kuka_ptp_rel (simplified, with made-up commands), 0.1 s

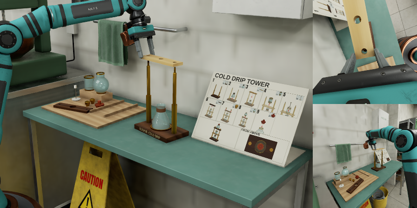R joints 12 11 72 -19 91 -108, 748 -226 1114, 3 -34 -94, -100 -7 -1, 53. Camera -262 -1679 1466, 56 77 -31, 81 -59 0

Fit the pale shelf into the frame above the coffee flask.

PTP_REL {A1 0.01, A2 -0.02, A3 0.27, A4 0.00, A5 -0.24, A6 0.07}
GRIP(43.5)
